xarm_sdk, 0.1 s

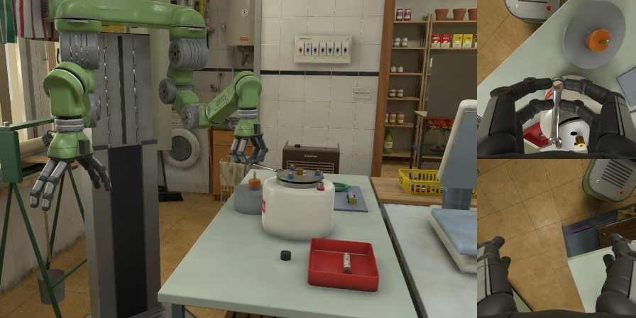R 511 -379 207, 0 -1 -100, -38 92 -1, 126, tips 19 -86 139, 18 86 140, -18 86 139, -18 -86 139. L 433 205 187, 6 1 -100, -3 100 0, 13, tips 18 16 130, 18 -13 130, -18 -11 131, -18 12 130. Base. Camera 1479 -674 503, -76 61 -21, 62 78 1
right.set_servo_cartesian([511.2, -378.8, 206.6, -179.6, -0.2, -157.6])
right.set_gripper_position(850)
right.move_thumb(18.6, -86.1, 139.1)
right.move_index(18.4, 85.8, 139.5)
right.move_middle(-18.4, 85.9, 139.3)
right.move_ring(-18.4, -86.3, 139.2)
left.set_servo_cartesian([432.9, 205.2, 186.7, 179.8, 3.3, -178.1])
left.set_gripper_position(89)
left.move_thumb(18.4, 15.9, 129.7)
left.move_index(18.4, -13.3, 130.0)
left.move_middle(-18.4, -10.6, 130.6)
left.move_ring(-18.4, 11.7, 130.5)
base.move(0.0, 0.0, 0.0)

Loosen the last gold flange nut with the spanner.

right.set_servo_cartesian([511.0, -379.1, 206.6, -179.6, -0.2, -157.6])
right.move_thumb(18.6, -86.2, 139.5)
right.move_index(18.4, 86.1, 139.3)
right.move_middle(-18.4, 86.2, 138.8)
right.move_ring(-18.4, -86.0, 138.8)
left.set_servo_cartesian([433.3, 205.5, 187.1, 179.8, 3.4, -178.2])
left.set_gripper_position(0)
left.move_thumb(18.4, 3.9, 123.7)
left.move_index(18.4, 6.3, 117.0)
left.move_middle(-18.4, 6.9, 117.9)
left.move_ring(-18.4, -7.2, 117.6)
base.move(0.0, 0.1, 0.0)
